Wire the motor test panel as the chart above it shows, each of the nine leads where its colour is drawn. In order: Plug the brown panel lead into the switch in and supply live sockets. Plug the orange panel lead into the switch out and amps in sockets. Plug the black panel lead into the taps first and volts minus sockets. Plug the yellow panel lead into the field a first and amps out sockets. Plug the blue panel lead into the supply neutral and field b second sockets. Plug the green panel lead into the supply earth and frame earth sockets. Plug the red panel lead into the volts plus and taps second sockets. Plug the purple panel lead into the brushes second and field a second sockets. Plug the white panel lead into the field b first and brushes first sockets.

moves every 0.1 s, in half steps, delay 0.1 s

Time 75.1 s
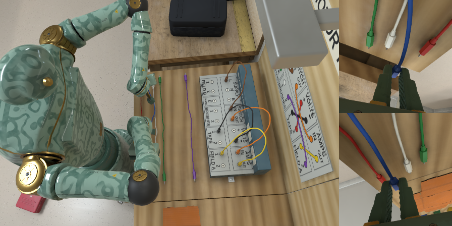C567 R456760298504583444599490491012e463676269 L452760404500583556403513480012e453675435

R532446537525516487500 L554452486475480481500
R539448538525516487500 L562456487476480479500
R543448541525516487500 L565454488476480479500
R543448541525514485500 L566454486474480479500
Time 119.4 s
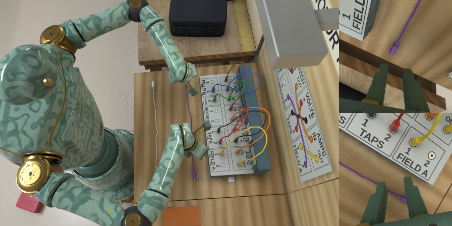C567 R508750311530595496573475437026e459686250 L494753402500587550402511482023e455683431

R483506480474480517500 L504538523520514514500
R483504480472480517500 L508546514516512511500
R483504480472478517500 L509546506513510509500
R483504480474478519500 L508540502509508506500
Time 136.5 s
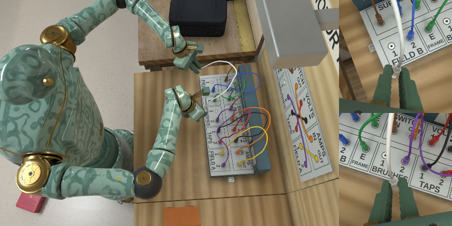C567 R517743353551585513547485413012e465689278 L514745400549586483448513415012e435693460

R546524535526518481500 L549526491473484481500
R541532522524518480500 L541532488475484481500
R534538515521516484500 L535536488479486484500
R523530507516512489500 L522528490484490489500
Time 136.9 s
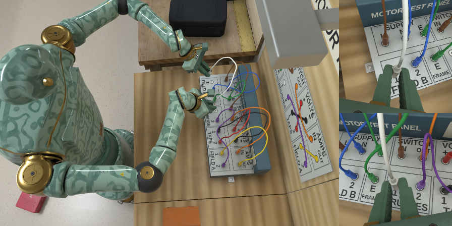C567 R527749359564574520534497406012e464698282 L524752399562574475460503408012e435702459

R514520503510506492500 L512518490489494494500
R504510501505502495500
hold
hold
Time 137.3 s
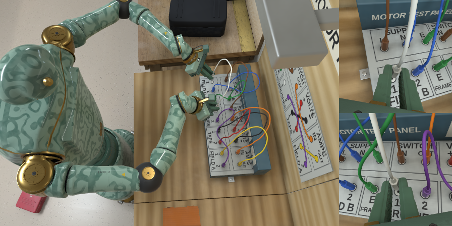C567 R529752359567571522531500405012e464701282 L526754398565571474463500407012e435704458

L498500500
hold
R500498500 L498500500500500498500
R500500500
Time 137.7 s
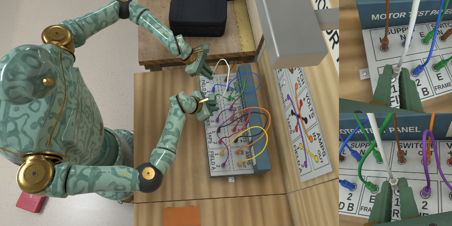C567 R529752359567571522531500405012e464701282 L525755398565571474463500407012e435704458

R500504500 L500502500
R498508500 L500506498
R498512500498500498500 L500508498
R498514500 L500510500
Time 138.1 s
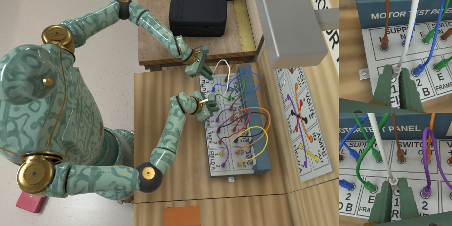C567 R529754359568570522531499405012e464702282 L526756397565571474463500407012e435705458

R498514500 L498512500
R498516500 L498516500
R498520500 L498520500500500502500
R498526500500500502500 L498524500
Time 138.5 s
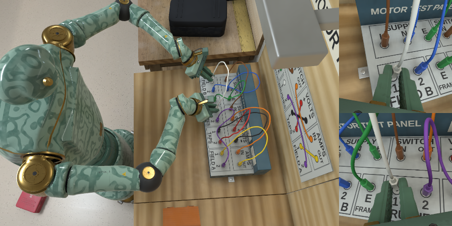C567 R529756359569569522531499405012e463704282 L525759398566571474463500407012e435707457

R498538500499500506500 L500532500
R498546500 L500530500501500504500
R500550500 L500530500
R500550498 L500526500
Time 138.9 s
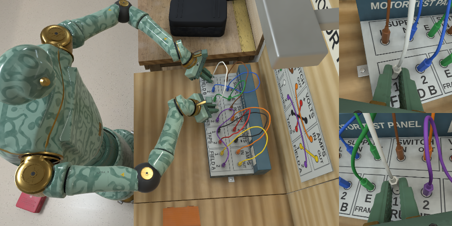C567 R528758359570568522531499405013e463706283 L525761398566570474463500407012e435708456

R500538500
R500532500496500509500
hold
hold
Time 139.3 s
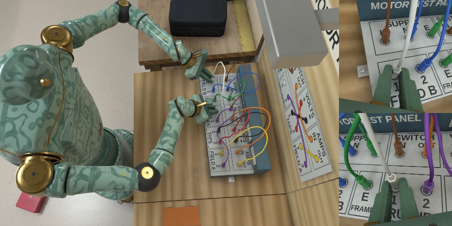C567 R528760359569569522531499405012e463707283 L525761398567570474463500407012e435709457

R500522500498500508500
R500516500
R500502500499500506500
R500488500
R502478500
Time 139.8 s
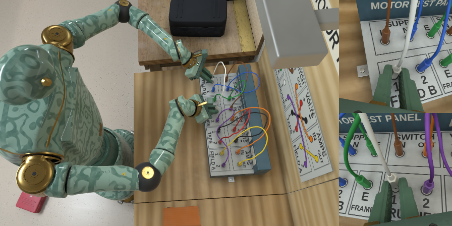C567 R528759359568570521531499405012e463706283 L525761398566570473463500407012e434709457

R502478500500500500500
R502488500
hold
hold
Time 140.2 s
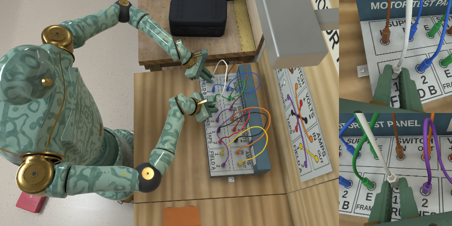C567 R528755359568570521531499405012e463704282 L525761398566570473463500407012e434709457

hold
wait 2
R506506501
hold
hold
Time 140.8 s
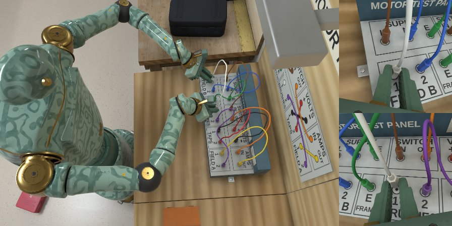C567 R529756359568570521531499405012e463705283 L525761398566570473463500407012e434708457

hold
R502508502
R502514502
R502516502
R502514502
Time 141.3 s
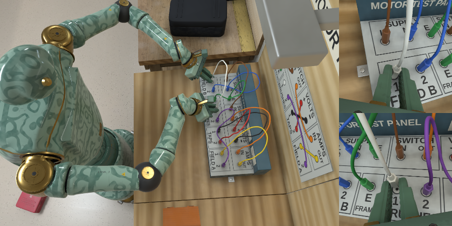C567 R528757360568570521531499405012e463706283 L525761398566570473463500407012e434708457

Re502498502
R502504500
hold
hold
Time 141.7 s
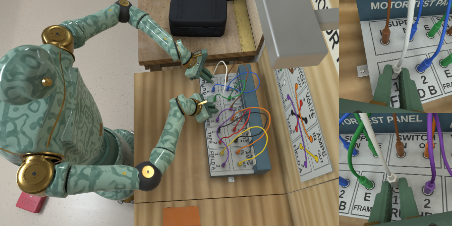C567 R528759360568570521531499405012e463706283 L525761398566570473463500407012e435709457

hold
R502504500
R502508500
R504510501
R504510501
R502508500
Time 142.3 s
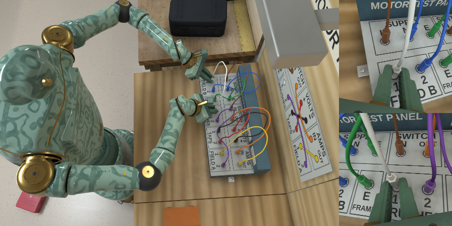C567 R528760360568570521531499405012e463706284 L525761398566570473463500407012e435709457

R502510500
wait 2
R504506499
hold
R504508499
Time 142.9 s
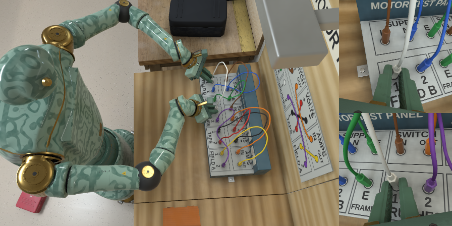C567 R528761360568570522531499405012e463707284 L525761398566570473463500407012e435709457

hold
hold
R504506499
R504508499
hold
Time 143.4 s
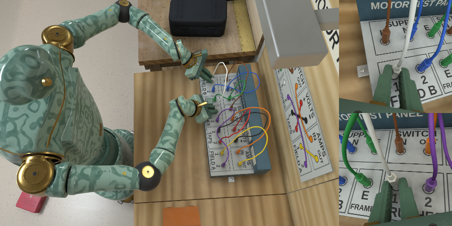C567 R528761360568570522531499405012e463707284 L525761398566570473463500407012e435709457

R504508501
hold
R504508501
R502510500
hold
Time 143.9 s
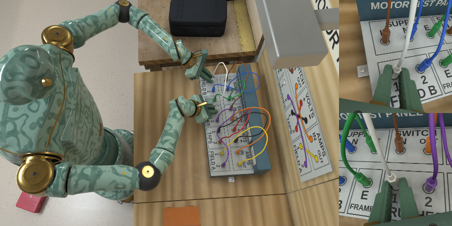C567 R528762360568570522531499405012e463707284 L525761398566570473463500407012e435709457

R502510500
R502512500
hold
R502512500500500500500
hold
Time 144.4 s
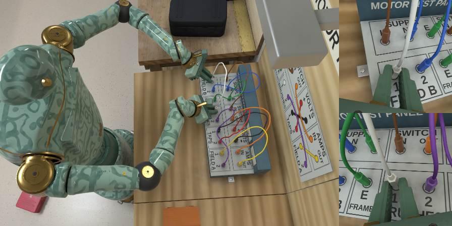C567 R528762360569570522531499405012e462708284 L525761398566570473463500407012e435709457

R504512501
R504512501500500502500
R504510499500500500500
hold
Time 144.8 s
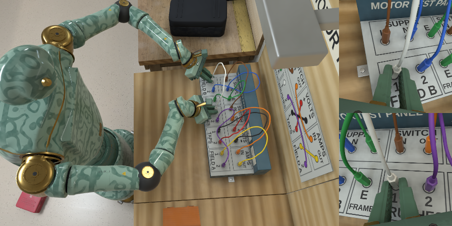C567 R528762360569569522531499405012e462708283 L525761398566570473463500407012e435709457

R504510499500500500500
hold
hold
R504510501
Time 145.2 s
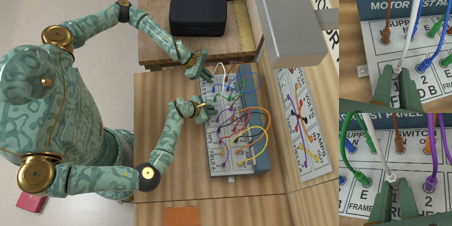C567 R528762360570568522531499405012e462709283 L525761398566570473463500407012e435709457

R506510501
R506510499
R507508497
R505508497
R504510499
hold
R502508498
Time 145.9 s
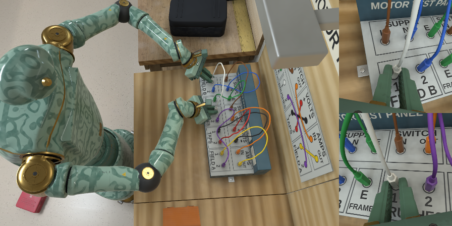C567 R528762360570568523531499405012e462709283 L525761398566570473463500407012e435709457

R502508500
R504510503
hold
R504508503
R506508503
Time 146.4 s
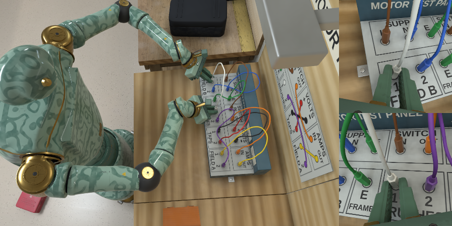C567 R528762360570568522531499405012e462709283 L525761398566570473463500407012e435709457

R507508503
hold
R509508504
R508508502
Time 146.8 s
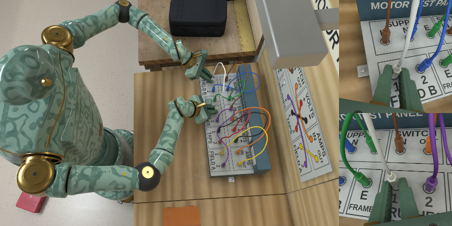C567 R528762360570568522531499405012e462709284 L525761398566570474463500407012e435709457

R508508500
R509508498
R507508497
R505508495
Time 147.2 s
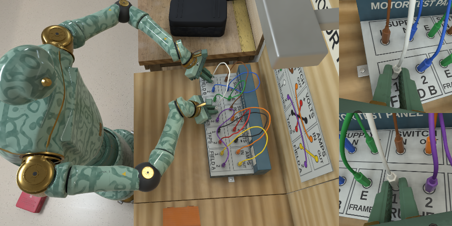C567 R528762360570568523531500405012e462709283 L525761398566570473463500407012e435709457

hold
R503510493
R502510492
R499510494
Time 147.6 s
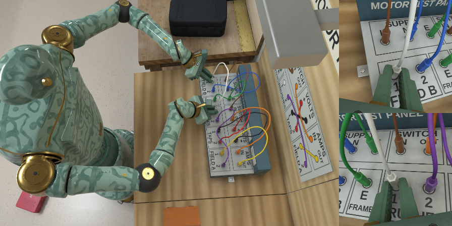C567 R528762360570567523532500405012e462709282 L525761398566570473463500407012e435709457

R497510493
R496510491
R495510493
R497510495497500504500
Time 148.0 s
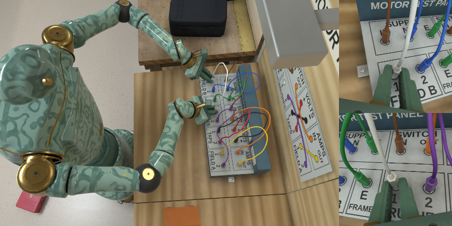C567 R528762360571567523532500405012e462709282 L525761398566570473463500407012e435709457

R500510500497498504500
R502510502497496504500
R503510505497496504500
R505510505499496504500
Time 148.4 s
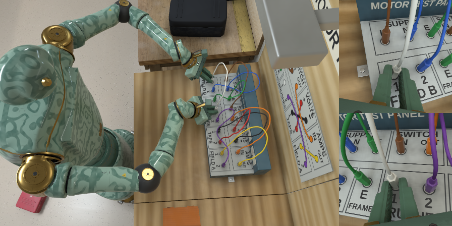C567 R528762360570568524534499406012e462709282 L525761398566570473463500407012e435709457

hold
hold
R504508503
R504508503500500502500
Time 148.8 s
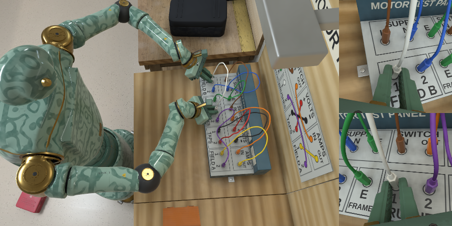C567 R528762360569568525534499406012e462709282 L525761398566570474463500407012e435709457

R503508505
R505508507
R504508509
hold
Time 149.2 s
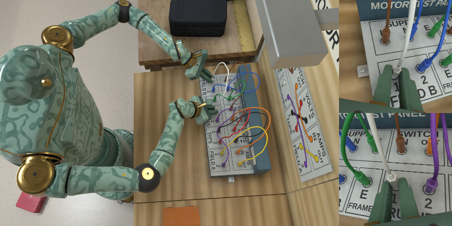C567 R528762360569568524534499406012e462709283 L525761398566570474463500407012e435709457

R506508511
R504508509502500500500
R504504501500500500500 L504504501500500500500
hold
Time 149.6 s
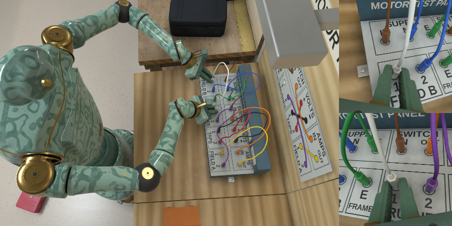C567 R528762360569568523533498406012e462709283 L525761398567570474463500407012e434709457

hold
hold
hold
R504504503500502502500
R504504503501504506500
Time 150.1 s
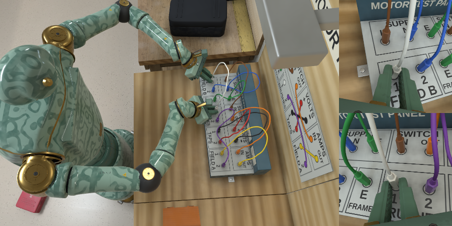C567 R528762360569569523533498406012e462709283 L525761398566570473463500407012e434709457

hold
R502504500500502502510
hold
hold
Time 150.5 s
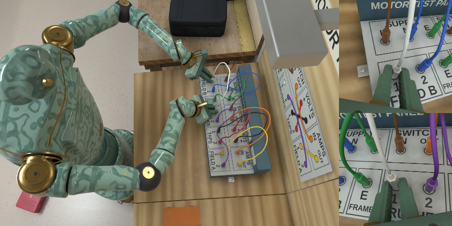C567 R528762360568570522531499405022e462708284 L525761398566570473463500407012e434709457

R502504500
R502502500
R506492503
R509478504
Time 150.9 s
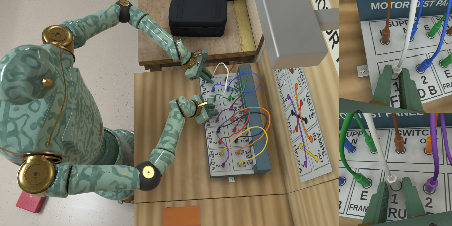C567 R529762360568570522531499405022e462708284 L525761398566570473463500407012e434709457

R509468504
R509464504
R507474503
R504488501
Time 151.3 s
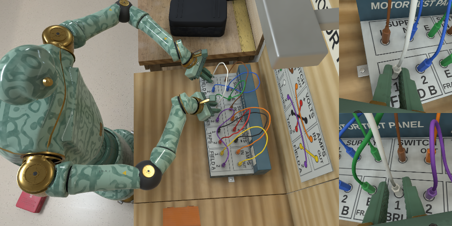C567 R531755361568570522531499405022e463705284 L525761398566570473463500407012e434709457

R502496500
R502498500
R502500500500500500478
hold
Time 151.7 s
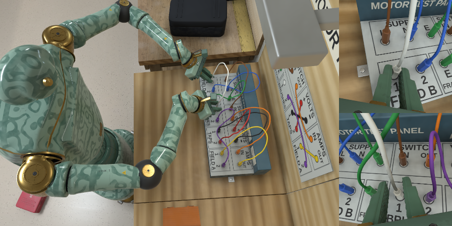C567 R531754361568570522531499405022e463704285 L525761398566570473463500407012e434709457

hold
hold
hold
hold
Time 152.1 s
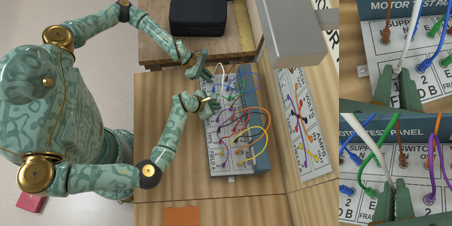C567 R531754361568570522531499405005e463704285 L525761398566570473463500407012e434709457

R498510500
R498518500500500502500
R498528500499500504500
R498538500499500506500
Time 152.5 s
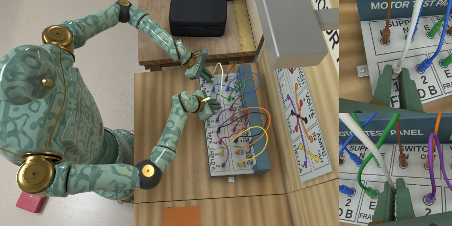C567 R531754361568570522531499405005e463705285 L525761398566570473463500407012e434709457

R496538499
R496542499
R496544499498500508500
hold
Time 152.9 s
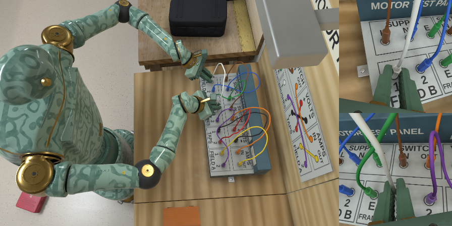C567 R531755361569569522531499405005e463706285 L525761398567570473463500407012e435709457

hold
R496524499e501496504 L504492503
R496508499 L504482503
R494506499 L502478502
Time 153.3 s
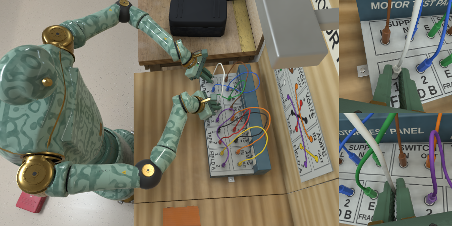C567 R532755361567571522531500405005e464704285 L526761398565571473463500407012e435708457

R494504499499500504521 L502480502500500498514
hold
hold
hold
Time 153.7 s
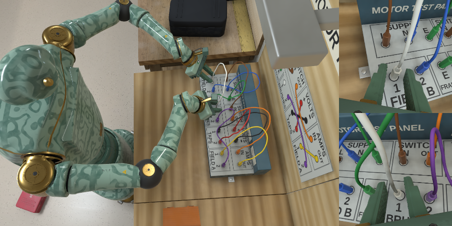C567 R531755361566572522531500405026e463704285 L526759398566571473463500407026e435707458

R498498500 L498498500
R493490497 L491490502
R483480493 L482482507
R467466490 L467466512
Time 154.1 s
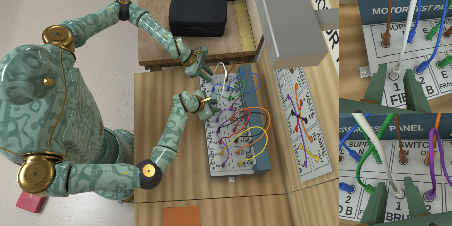C567 R529753360566572522531500405026e464703283 L524757399566570474463500407026e433706459

R452452483 L452452517
R442442474498498502500 L437442518
R435440465497496504500 L428436517502498502500
R433452448499496504500e495464432 L419438509503498505500
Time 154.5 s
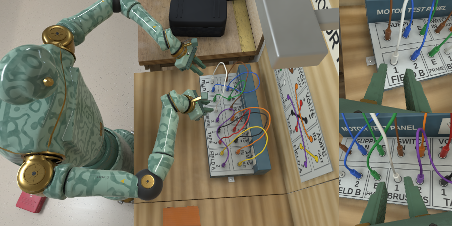C567 R517742355565573522533499405026e464697273 L511745403566571474464500407026e424700468

R432466432499496504500 L409446499503498507540
R432474422497496506500 L406450492503498507540
R433478416497496506540 L406452490503498507529
R433480414497496506540 L420460491501498506500
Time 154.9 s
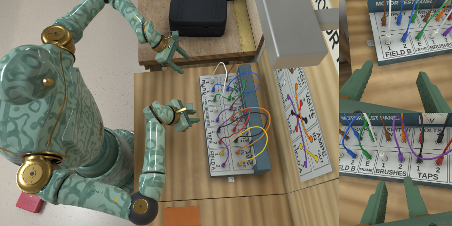C567 R503735339562575524536500407035e460692254 L492733402564574477465501406068e415694473

R435482414499496506535 L438472492501500506500
R442484422499496506500 L464484495
R448486433497496506500 L484492497
R464490454
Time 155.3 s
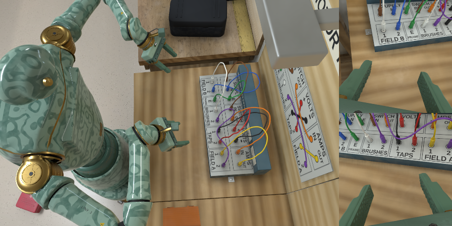C567 R489732322559577525539500408070e451688237 L483729401562575477465500406070e412691475

R480496476
R492498490
hold
hold
